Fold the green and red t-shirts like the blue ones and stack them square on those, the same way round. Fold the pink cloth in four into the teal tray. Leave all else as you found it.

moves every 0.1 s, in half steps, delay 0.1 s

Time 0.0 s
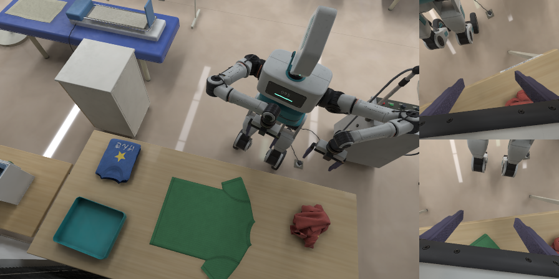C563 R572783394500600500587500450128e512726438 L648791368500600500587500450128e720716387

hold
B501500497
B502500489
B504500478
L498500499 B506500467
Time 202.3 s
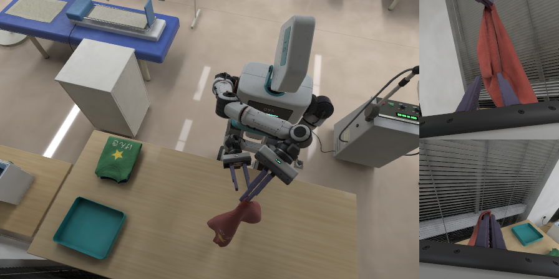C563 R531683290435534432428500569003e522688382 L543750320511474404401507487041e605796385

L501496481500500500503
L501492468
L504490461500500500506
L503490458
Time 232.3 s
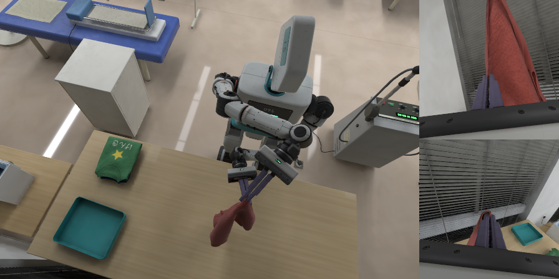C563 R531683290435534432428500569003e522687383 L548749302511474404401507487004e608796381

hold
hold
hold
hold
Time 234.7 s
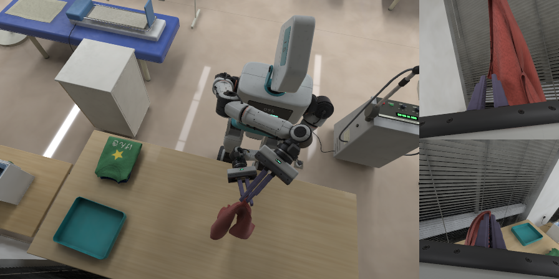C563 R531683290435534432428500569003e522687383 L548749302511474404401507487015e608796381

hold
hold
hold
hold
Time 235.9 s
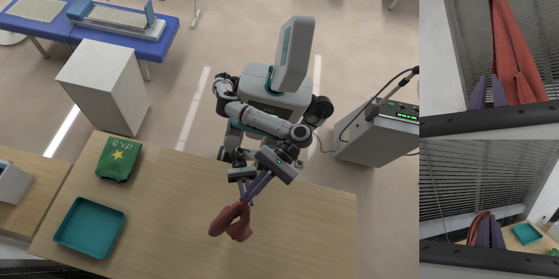C563 R531683290435534432428500569003e522687383 L548749302511474404401507487015e608796381

hold
hold
hold
hold
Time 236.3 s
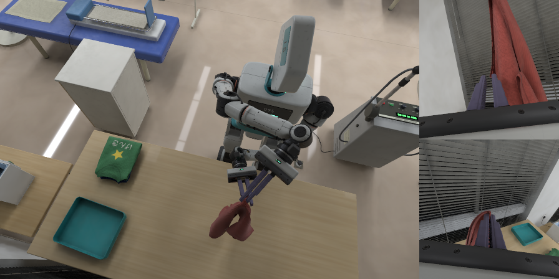C563 R531683290435534432428500569003e522687383 L548749302511474404401507487015e608796381

hold
hold
hold
hold
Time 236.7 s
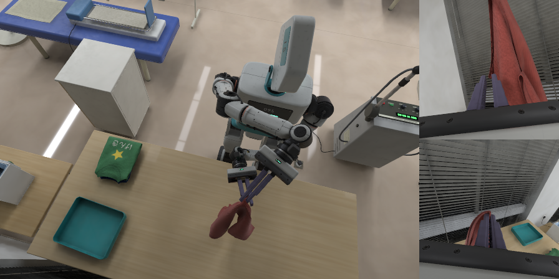C563 R531683290435534432428500569003e522687383 L548749302511474404401507487015e608796381

hold
hold
hold
hold
hold
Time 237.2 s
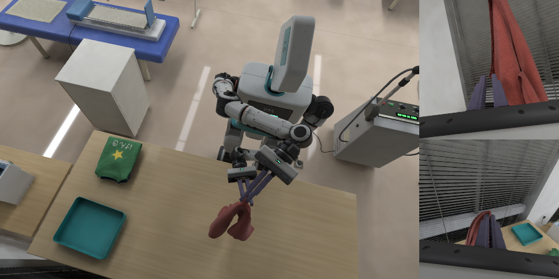C563 R531683290435534432428500569003e522687383 L548749302511474404401507487015e608796381

hold
hold
hold
hold
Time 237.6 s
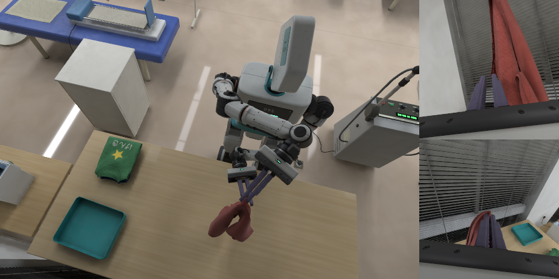C563 R531683290435534432428500569003e522687383 L548749302511474404401507487015e608796381

hold
hold
hold
hold
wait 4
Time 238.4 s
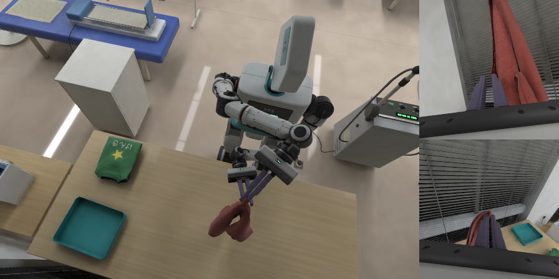C563 R531683290435534432428500569003e522687383 L548749302511474404401507487015e608796381

hold
hold
hold
hold
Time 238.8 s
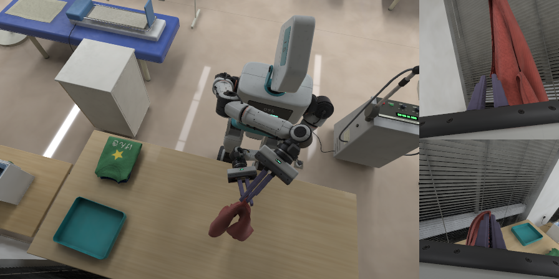C563 R531683290435534432428500569003e522687383 L548749302511474404401507487015e608796381

hold
hold
hold
hold
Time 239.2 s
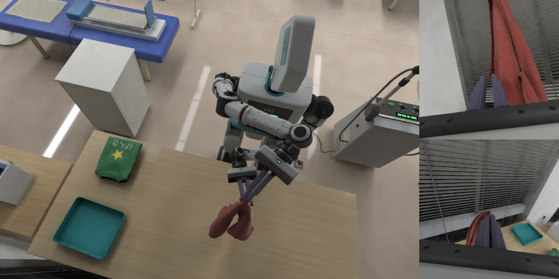C563 R531683290435534432428500569003e522687383 L548749302511474404401507487015e608796381

L508500497501506498500
L516502493499514497506
L526504489498522495500
L529506485497528492509
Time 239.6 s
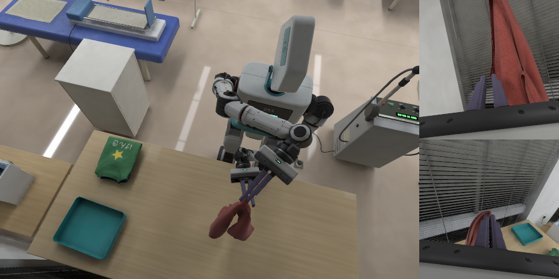C563 R531683290435534432428500569003e522687383 L551750301501473404400509496018e617799380

L530504484497530490500
L528502483497530492504
L524502483497530492500
L519502484497530492504
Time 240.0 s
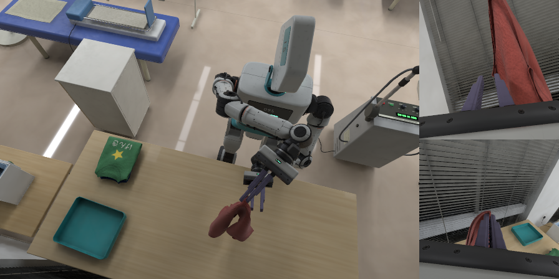C563 R531683290435534432428500569003e522687383 L557750297477472407403516519028e639800376

L515500484497528490500
L510500485497528490500
L506500483495528492500
L505500481493530491504
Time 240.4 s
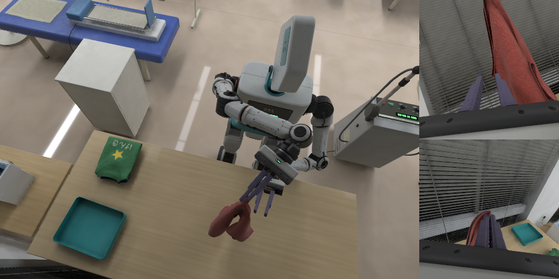C563 R531683290435534432428500569003e522687383 L559750294456471415411523539032e657794372

L506500479493530491500
L505498476493528491500
L500498477493528491500
L497498473493528491504
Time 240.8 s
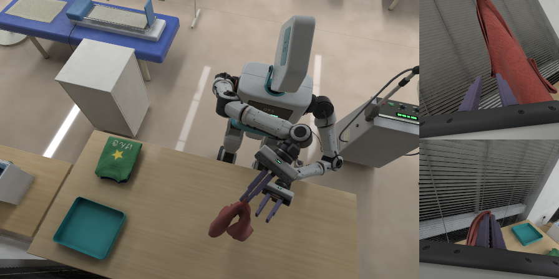C563 R531683290435534432428500569003e522687383 L560750289436471429423531556036e669787368

L496500473493528491500
L494498472493528491500
L492500477495524492500
L493500484496516494500
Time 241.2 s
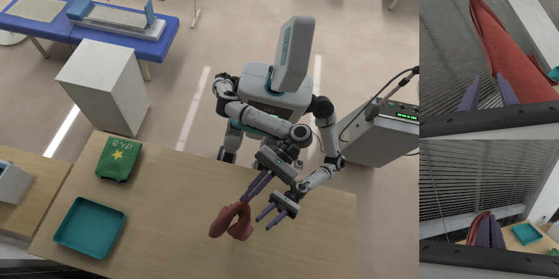C563 R531683290435534432428500569003e522687383 L559750282421473445439539569040e668786367

L496500494497508497500
hold
hold
hold
hold
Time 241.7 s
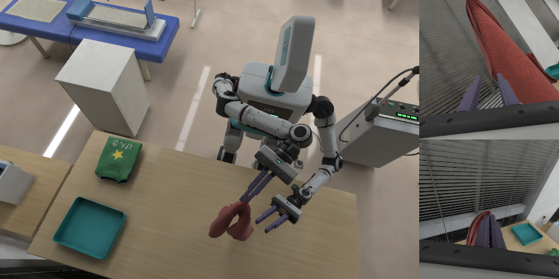C563 R531683290435534432428500569003e522687383 L558750282419473447441541570040e666787367

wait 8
L493498495
L483494489
L473492481
L468488477500500500497
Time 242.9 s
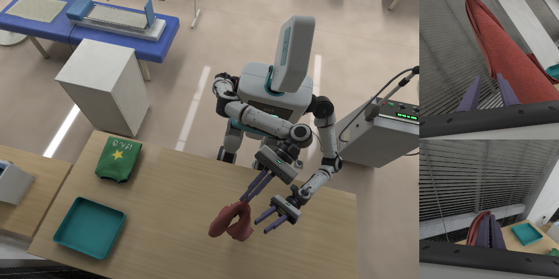C563 R531683290435534432428500569003e522687383 L556749280419473447441541570040e663786364

L464488476
L466488476
L472492483
L482494487
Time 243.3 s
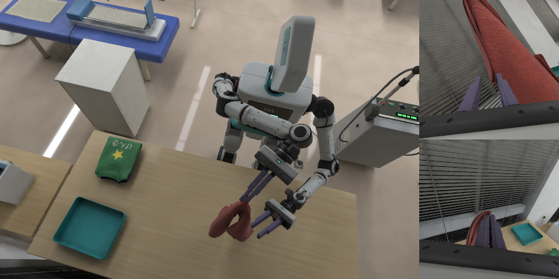C563 R531683290435534432428500569003e522687383 L549746275419473448441541570037e657783359

L490496492
hold
hold
hold
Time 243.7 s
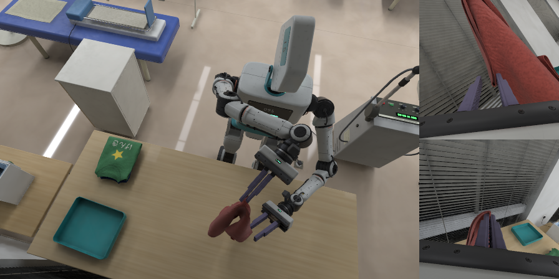C563 R531683290435534432428500569003e522687383 L547746274419473447441541570037e655783358

hold
hold
hold
hold
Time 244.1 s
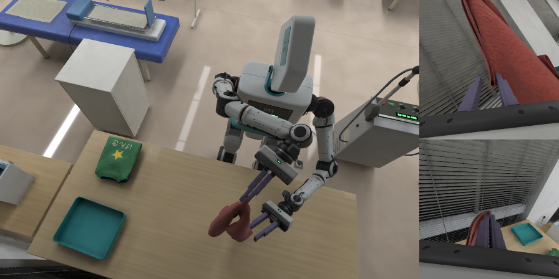C563 R531683290435534432428500569003e522687383 L547746274419473447441541570037e655783358

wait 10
L497502501500500500491
L497502503500500500482
L497502503
L497502503500500500488
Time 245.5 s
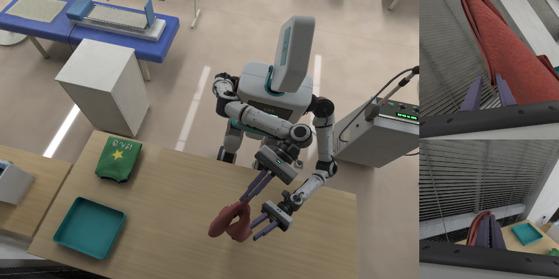C563 R531683290435534432428500569003e522687383 L546746274419473447441541570019e655783358

L496502505
L494502504500500500495
L495502502500500500495
L497500503
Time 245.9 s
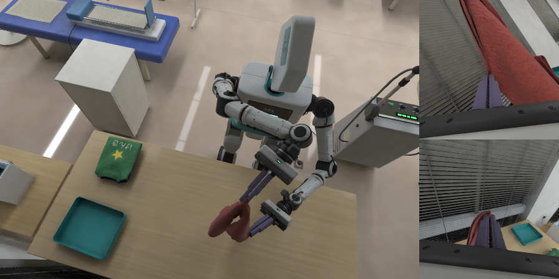C563 R531683290435534432428500569003e522687383 L545747275419473447441541570003e655783358

L499500502
hold
hold
hold
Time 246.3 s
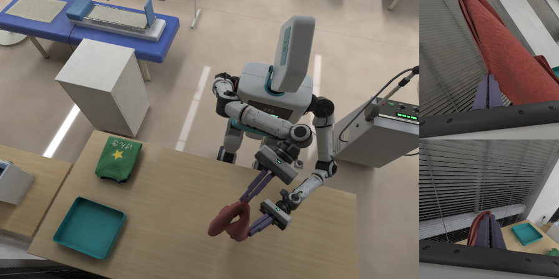C563 R531683290435534432428500569003e522687383 L545747275419473447441541570003e655783358

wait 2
R497500501500494500500 L510494502498504493500
R494500504502486501500 L525488503496508488500
R489502511502476501500 L538480506492510482500
R488502515504470501500 L544476513490512475500
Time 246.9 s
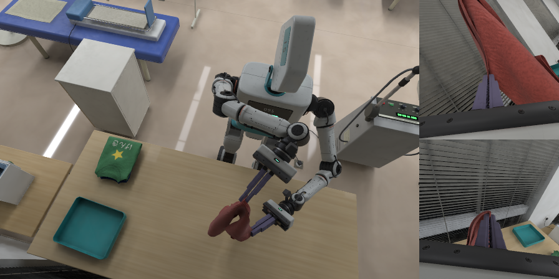C563 R530683291440534428423499564003e513686384 L549745276416477451446545571003e663776356

R485502516504468501500 L548470514489514472500
R487502517504468501500 L550470515489514472500
R488504519504468501500 L546470515492514476500
R487502523505470504500 L543466516495512479500
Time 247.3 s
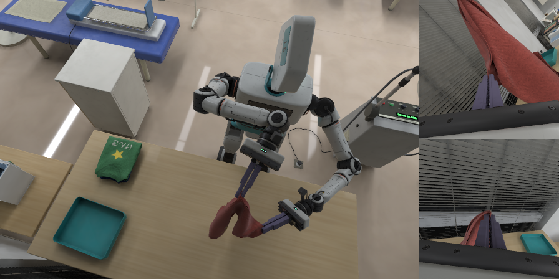C563 R527683294459535416410497543003e493688389 L559739279409491461463560571003e677760354

R488502525506470507500 L541464522496510481500
R489502528506468507500 L541462522496508483500
R489502530507468505500 L538462523498508484500
R489504530509470505500 L536460524498508484500
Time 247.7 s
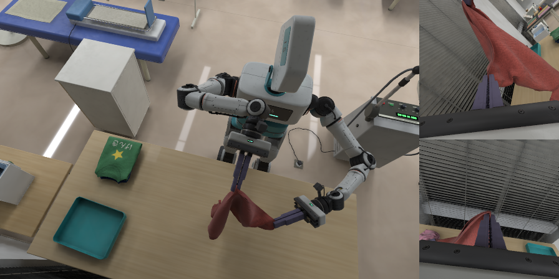C563 R524684300478537410402491520003e479692395 L568731283406503467477566571003e685750355

R489504528506470507500 L533460526499506485500
R490502526505470508500 L530460527501506485500
R489502528505470510500 L526462527501506487500
R489502528503468510500 L525462525500506489500
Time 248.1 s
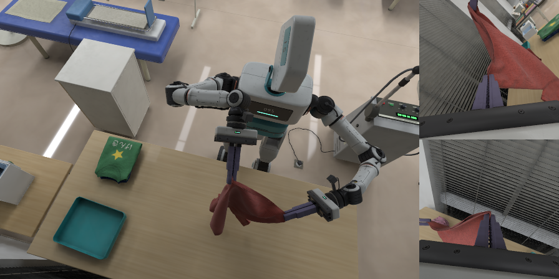C563 R522685307496541409401485497003e468697402 L575722289405514472488568572003e689741357

R490504526503468510500 L522462526502504490500
R488502525503470510500 L522460526504504491500
R490504526505470510500 L520462527501506492500
R490504526503470510500 L520464527501506492500
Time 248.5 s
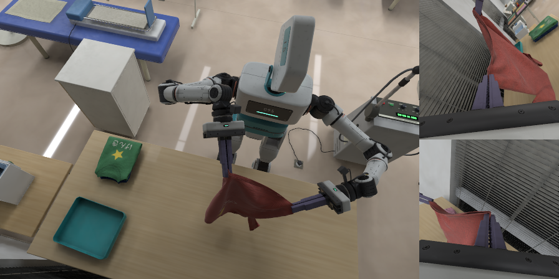C563 R520685313514543411406478474003e461703408 L580714295405521475496568573003e691736358

R491502524502470511500 L519466524504504491500
R493502525500468511500e481516523 L517466524504504491500
R493502525500468511500 L514470525504504491500
R493504525500470511500 L514470525504502491500
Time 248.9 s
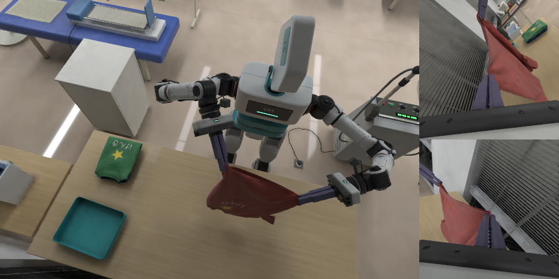C563 R518686318531546417417471453003e456707412 L584706300406528479503566575003e691731358

R493504525499470513500 L515470523505502491500
R494502526499470513500 L515472523505502491500
R495504524500470511500 L512472524504502491500
R495502524500470511500 L510472523504502491500
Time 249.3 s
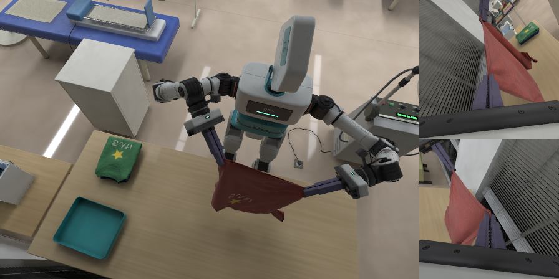C563 R516687324545549425432464436003e455710413 L587700306408535481508563577003e690726357

R495502524499470513500 L508472523506502490500
R497502525497470514500 L508474523509502488500e487466495
R499504525496470511500 L508476523509500486500e486460497
R500502523494470510500 L508474524508498486500
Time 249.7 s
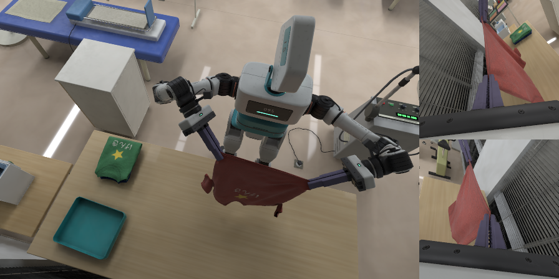C563 R516687329556552436452458423003e455711413 L589694311411544484514558580003e687718356

R498502523494470510500 L508474524508498486500
R498502523496470511500 L509478521508500486500
R499502519496476509500 L506482517506500490500
R501502513497484507500 L506488513505500493500
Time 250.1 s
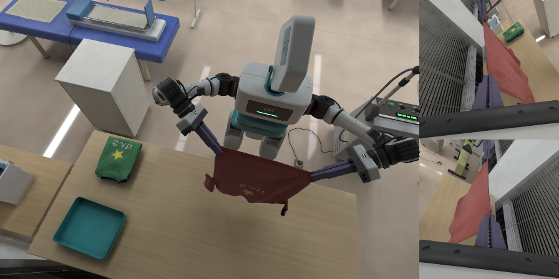C563 R515688334565555448474451417003e456712410 L591689315417554486520552583003e683711355

R502500507499492504500 L503494508
L501496503501500498500
hold
L500500500
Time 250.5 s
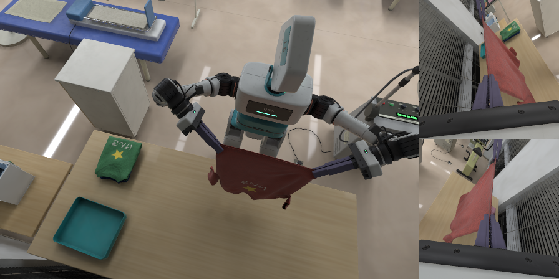C563 R516688335567556451480450416003e456711410 L592688317418556487521550584003e682710355

hold
hold
hold
hold
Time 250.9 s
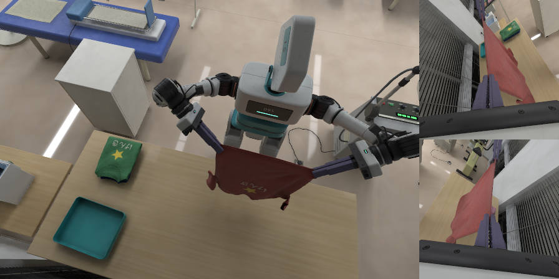C563 R515688335567556451479450416003e456711410 L592688317418556487521550584003e682710355

hold
hold
hold
hold
